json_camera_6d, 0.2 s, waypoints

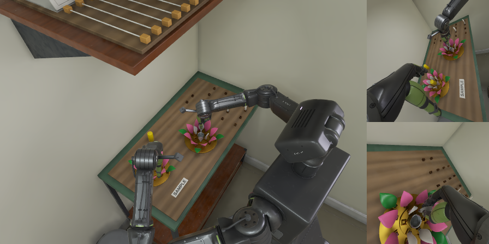R 98 20 1396, 4 77 64, 11 -64 76, 1, tips 15 38 124, 24 53 126, 7 54 126, -10 42 56, -22 41 52. L -95 157 1012, 4 63 78, 2 78 -63, 96, tips 15 12 123, 21 -106 124, 4 -106 125, -13 -107 122, -28 -104 102. Base. Camera 1192, -4 -63 -78
{"right": {"position": [0.098, 0.020, 1.396], "rotation": [-0.993, -0.041, 0.114, 0.113, -0.642, 0.758], "gripper": 0.001, "thumb": [0.015, 0.038, 0.124], "index": [0.024, 0.053, 0.126], "middle": [0.007, 0.054, 0.126], "ring": [-0.010, 0.042, 0.056], "little": [-0.022, 0.041, 0.052]}, "left": {"position": [-0.095, 0.157, 1.012], "rotation": [0.999, -0.047, -0.019, 0.025, 0.777, -0.630], "gripper": 0.096, "thumb": [0.015, 0.012, 0.123], "index": [0.021, -0.106, 0.124], "middle": [0.004, -0.106, 0.125], "ring": [-0.013, -0.107, 0.122], "little": [-0.028, -0.104, 0.102]}, "base": [0.000, 0.000, 0.000]}

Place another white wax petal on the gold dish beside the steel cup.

{"right": {"position": [0.098, 0.026, 1.403], "rotation": [-0.994, -0.033, 0.104, 0.101, -0.639, 0.763], "gripper": 0.000, "thumb": [0.017, 0.052, 0.120], "index": [0.022, 0.045, 0.123], "middle": [0.006, 0.047, 0.122], "ring": [-0.011, 0.042, 0.056], "little": [-0.021, 0.041, 0.052]}, "left": {"position": [-0.095, 0.157, 1.012], "rotation": [0.999, -0.046, -0.018, 0.025, 0.776, -0.630], "gripper": 0.096, "thumb": [0.015, 0.012, 0.123], "index": [0.021, -0.106, 0.124], "middle": [0.004, -0.106, 0.125], "ring": [-0.013, -0.107, 0.122], "little": [-0.028, -0.104, 0.102]}, "base": [0.000, 0.000, 0.000]}
